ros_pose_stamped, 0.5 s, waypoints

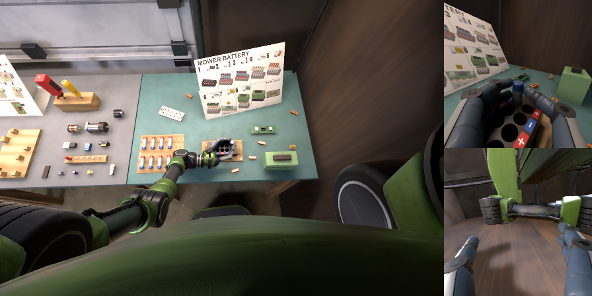R -1 -227 1275, -13 -2 99, -99 3 -13, 126, tips 0 -75 146, 12 74 147, -12 74 147. L 442 -89 932, 50 -87 -2, -87 -50 -1, 16, tips 0 17 145, 12 -17 146, -12 -16 147. Base. Head -7 68. Camera 87 -7 1794, 37 -4 -93, -12 -99 0
right_pose: {position: {x: -0.0007, y: -0.2272, z: 1.2750}, orientation: {x: -0.039, y: -0.054, z: 0.697, w: 0.714}}
right_gripper: {position: 0.1261}
right_thumb: {thumb_x: 0.0000, thumb_y: -0.0749, thumb_z: 0.1456}
right_index: {index_x: 0.0115, index_y: 0.0737, index_z: 0.1467}
right_middle: {middle_x: -0.0115, middle_y: 0.0737, middle_z: 0.1467}
left_pose: {position: {x: 0.4416, y: -0.0895, z: 0.9317}, orientation: {x: 0.614, y: -0.361, z: 0.609, w: 0.348}}
left_gripper: {position: 0.0160}
left_thumb: {thumb_x: 0.0000, thumb_y: 0.0165, thumb_z: 0.1451}
left_index: {index_x: 0.0115, index_y: -0.0167, index_z: 0.1462}
left_middle: {middle_x: -0.0115, middle_y: -0.0165, middle_z: 0.1466}
base: {forward: 0.0000, left: 0.0000, turn_left: 0.000}
head: {pan: -0.120, tilt: 1.191}

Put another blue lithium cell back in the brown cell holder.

right_pose: {position: {x: -0.0011, y: -0.2270, z: 1.2751}, orientation: {x: -0.039, y: -0.053, z: 0.697, w: 0.714}}
right_thumb: {thumb_x: 0.0000, thumb_y: -0.0748, thumb_z: 0.1456}
right_index: {index_x: 0.0115, index_y: 0.0736, index_z: 0.1468}
right_middle: {middle_x: -0.0115, middle_y: 0.0736, middle_z: 0.1468}
left_pose: {position: {x: 0.4293, y: -0.0690, z: 0.9446}, orientation: {x: 0.614, y: -0.360, z: 0.609, w: 0.349}}
left_gripper: {position: 0.0238}
left_thumb: {thumb_x: 0.0000, thumb_y: 0.0211, thumb_z: 0.1450}
left_index: {index_x: 0.0115, index_y: -0.0197, index_z: 0.1462}
left_middle: {middle_x: -0.0115, middle_y: -0.0200, middle_z: 0.1465}
base: {forward: 0.0001, left: 0.0000, turn_left: 0.000}
head: {pan: -0.121, tilt: 1.189}
